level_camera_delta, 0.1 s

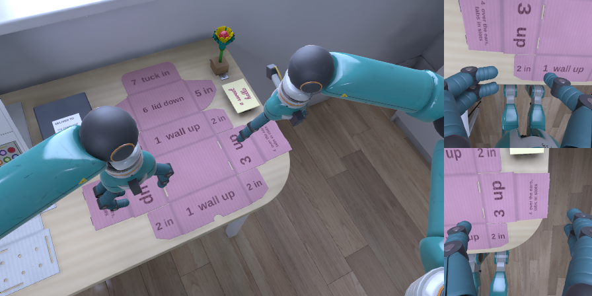R 176 616 391, -3 99 16, 90 -5 44, 126, tips 0 -75 146, 12 74 147, -12 74 147. L -94 614 221, 5 100 3, 90 -6 44, 59, tips 0 44 144, 12 -32 133, -12 -32 133. Base. Camera 746, 9 88 47, 99 -11 0

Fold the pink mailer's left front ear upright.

R500500500 L500500500500500500490t500490488i500502498m500502498 B500500500
